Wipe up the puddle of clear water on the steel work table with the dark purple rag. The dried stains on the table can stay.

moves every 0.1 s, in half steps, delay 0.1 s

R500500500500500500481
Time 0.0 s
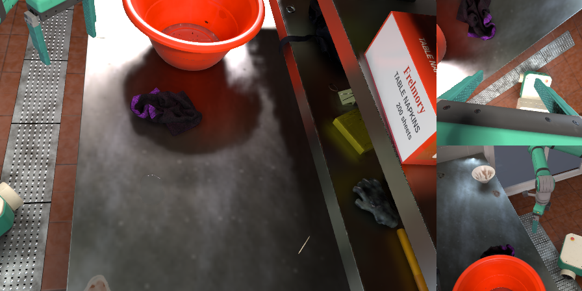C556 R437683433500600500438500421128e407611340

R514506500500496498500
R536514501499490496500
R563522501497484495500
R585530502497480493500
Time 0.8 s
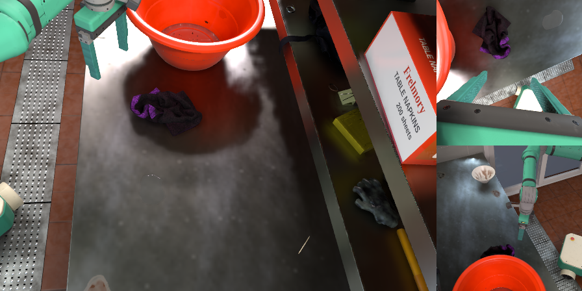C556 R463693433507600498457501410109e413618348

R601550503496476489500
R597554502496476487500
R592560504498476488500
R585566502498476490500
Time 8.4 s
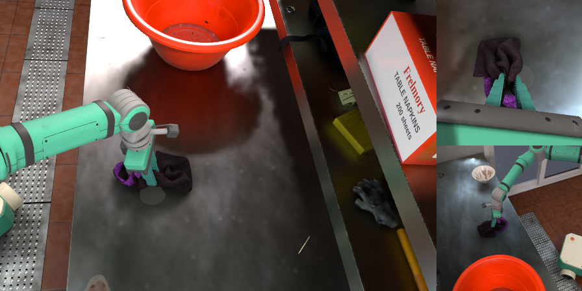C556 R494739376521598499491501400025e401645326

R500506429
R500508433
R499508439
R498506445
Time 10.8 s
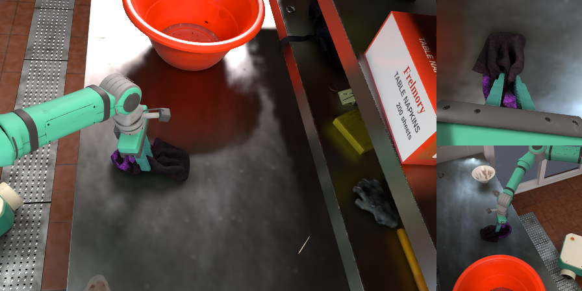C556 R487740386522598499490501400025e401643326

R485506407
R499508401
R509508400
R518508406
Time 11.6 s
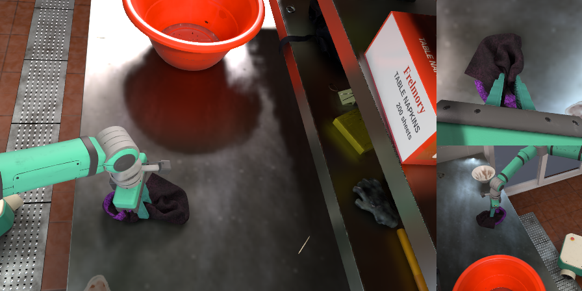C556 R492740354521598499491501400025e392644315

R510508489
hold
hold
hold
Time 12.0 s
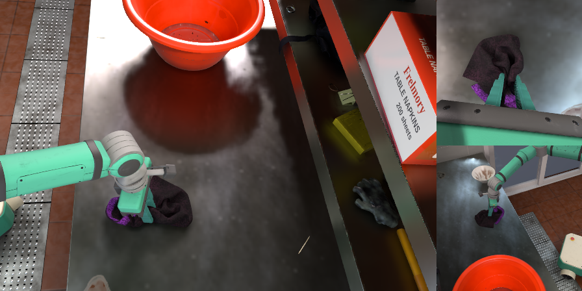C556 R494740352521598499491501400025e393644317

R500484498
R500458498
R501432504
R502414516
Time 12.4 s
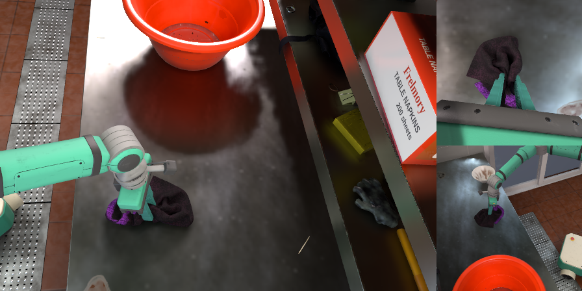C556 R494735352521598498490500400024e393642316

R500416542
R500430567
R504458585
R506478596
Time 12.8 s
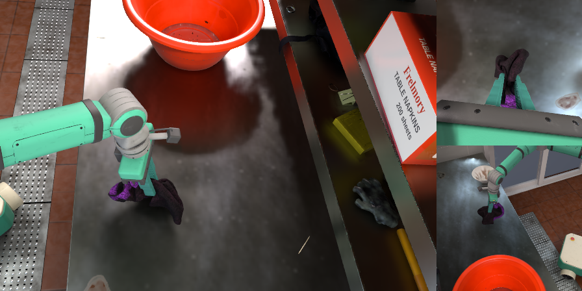C556 R494718363521598498490500400024e395631318

R505494602
R503498602
R505500604
R505498606
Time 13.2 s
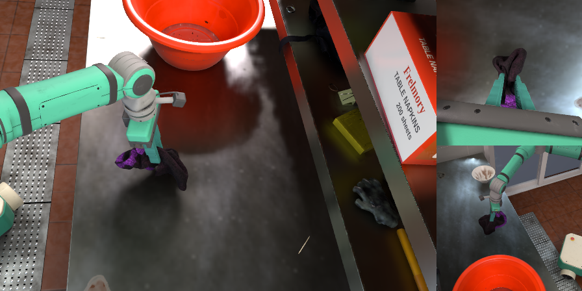C556 R495717385521598498490500400024e403629328

R504500608
R503500606
R503500604
R503498602
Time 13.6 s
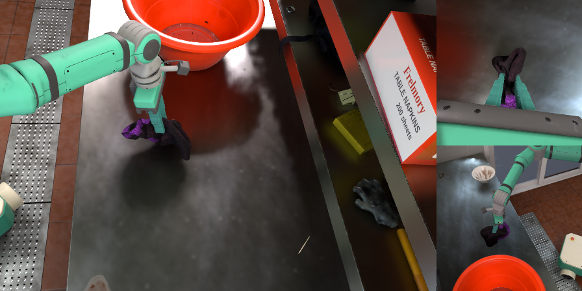C556 R496717411521598498490500400024e413630346

R504500598
R505500590
R504500571
R502498553
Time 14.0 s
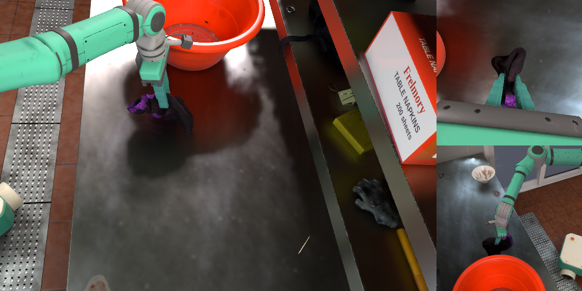C556 R497717428521598498490500400024e417630358

R500498526
R501500508
hold
R500500500
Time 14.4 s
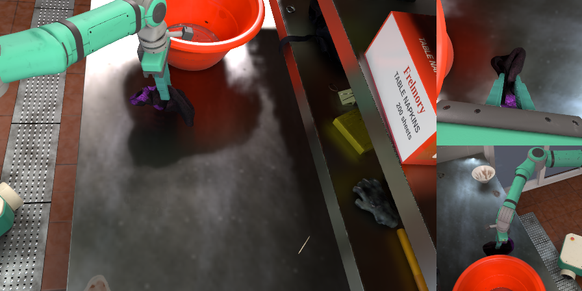C556 R497717433521598498490500400024e419631364

hold
hold
hold
hold
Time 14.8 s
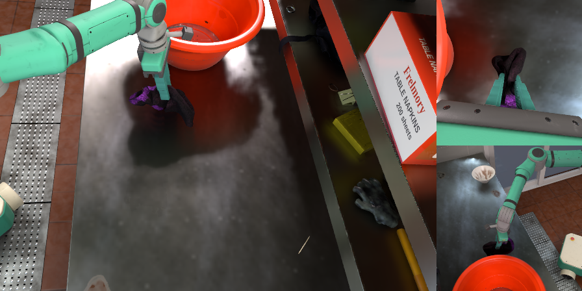C556 R497717434521598498490500400024e419631364

hold
hold
hold
hold
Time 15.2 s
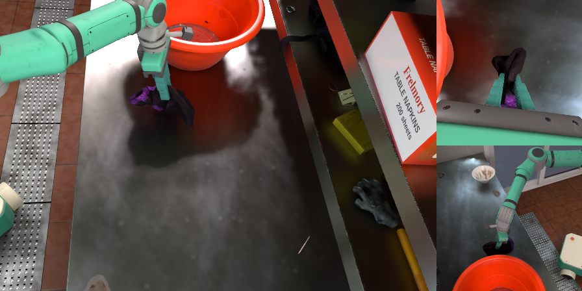C556 R497717433521598498490500400024e419631364

hold
hold
hold
hold
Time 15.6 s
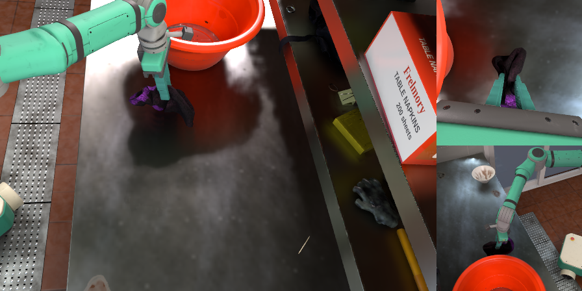C556 R497717433521598498490500400024e419631363

R500516500
R500538500
R500558500
R500568500
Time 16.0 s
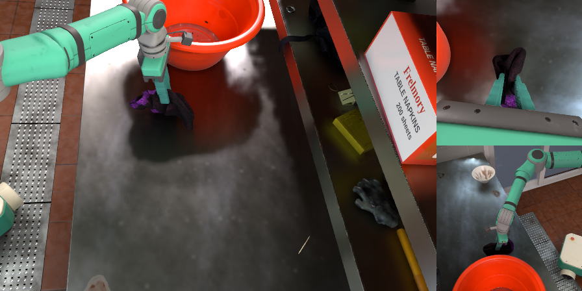C556 R497722433521598498490500400024e419633364

R500568500
R500558500
R498542500
R500526500500500500540
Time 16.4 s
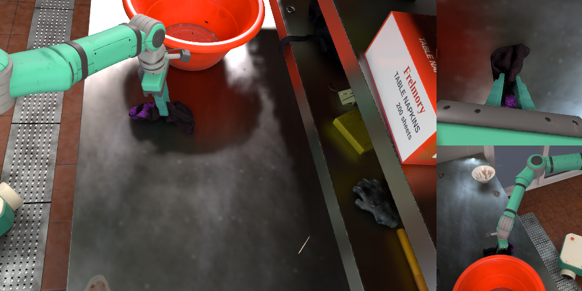C556 R497737433521598498490500400024e419642366

R500514500500500500540
R500506500500500500532
R500500500
hold
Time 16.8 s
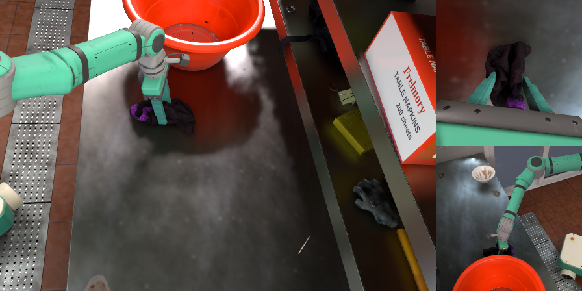C556 R497739433521598498490500400069e419643366

R500500500
R500500502
hold
hold
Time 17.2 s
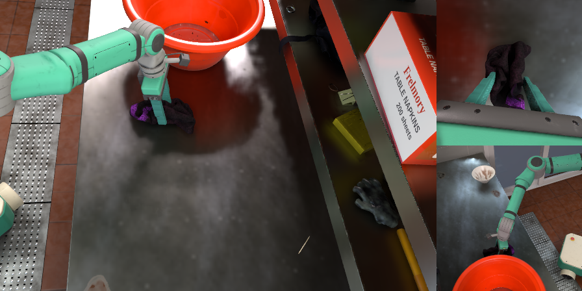C556 R497739434521598498490500400069e419643366

hold
hold
R500502498
R500488498500500500540
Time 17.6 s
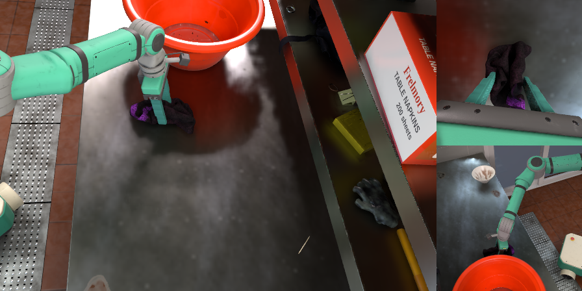C556 R497739434521598498490500400069e419643366

R500466498
R500440498
R500418498
R499406494e496454483
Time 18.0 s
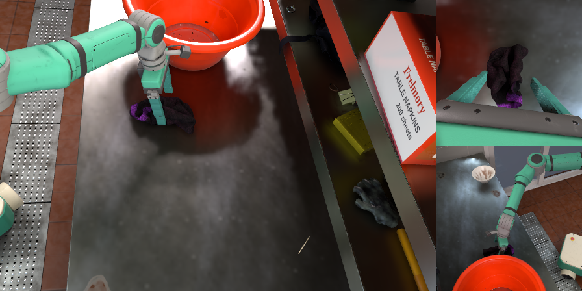C556 R497727433521598498490500400109e419636364

R496404485
R495416479
R495432479
R496458485
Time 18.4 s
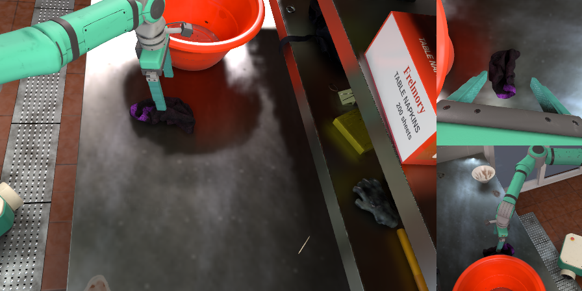C556 R497709429521598498490500400109e418626359

R499482492
hold
R500500500
hold
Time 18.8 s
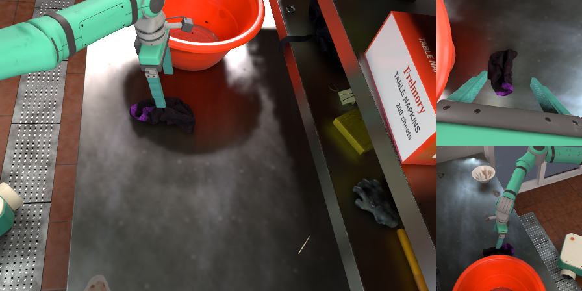C556 R496706428521598498490500400109e417625358

hold
hold
hold
R500500500
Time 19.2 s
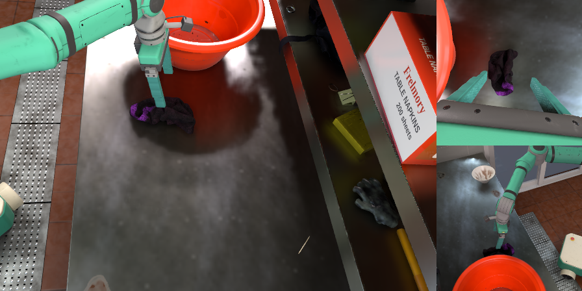C556 R496706429521598498491500400109e417625358

hold
hold
hold
hold
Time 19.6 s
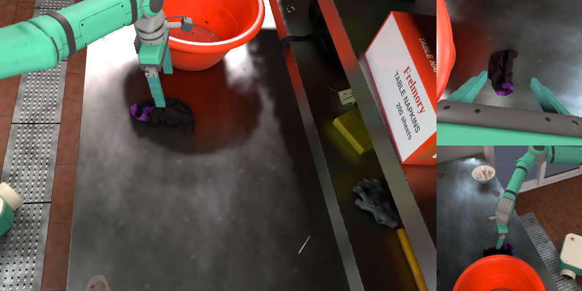C556 R496706429521598498490500400109e417625358

hold
hold
hold
hold
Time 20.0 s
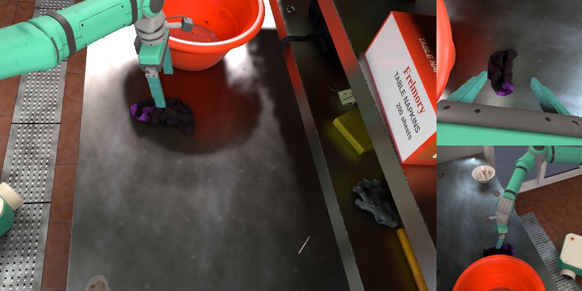C556 R496706429521598498490500400109e417625358

hold
R500500500
done
